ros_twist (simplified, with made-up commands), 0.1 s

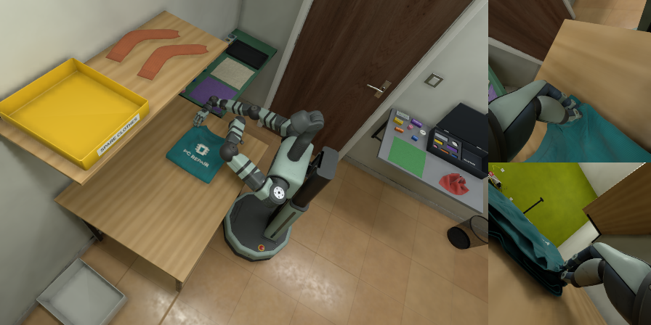R 636 -155 36, 11 70 -70, 12 69 71, 0, tips 12 32 105, 19 42 105, 2 42 106, -11 38 102. L 383 -111 42, 13 39 -91, 28 87 41, 0, tips 13 -29 106, 17 -42 105, 6 -41 107, -10 -39 103. Base. Camera 223 876 1429, 3 -55 -83, -91 -35 20

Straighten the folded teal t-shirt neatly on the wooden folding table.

right_twist: {linear: {x: 0.000, y: 0.000, z: 0.000}, angular: {x: 0.00, y: 0.00, z: 0.00}}
right_gripper: {position: 0.000}
right_thumb: {thumb_x: 0.000, thumb_y: 0.000, thumb_z: 0.000}
right_index: {index_x: 0.000, index_y: 0.000, index_z: 0.000}
right_middle: {middle_x: 0.000, middle_y: 0.000, middle_z: 0.000}
right_ring: {ring_x: 0.000, ring_y: 0.000, ring_z: 0.000}
left_twist: {linear: {x: 0.000, y: 0.000, z: 0.000}, angular: {x: 0.00, y: 0.00, z: 0.00}}
left_gripper: {position: 0.000}
left_thumb: {thumb_x: 0.000, thumb_y: 0.000, thumb_z: 0.000}
left_index: {index_x: 0.000, index_y: 0.000, index_z: 0.000}
left_middle: {middle_x: 0.000, middle_y: 0.000, middle_z: 0.000}
left_ring: {ring_x: 0.000, ring_y: 0.000, ring_z: 0.000}
cmd_vel: {linear: {x: 0.000, y: 0.000}, angular: {z: 0.00}}
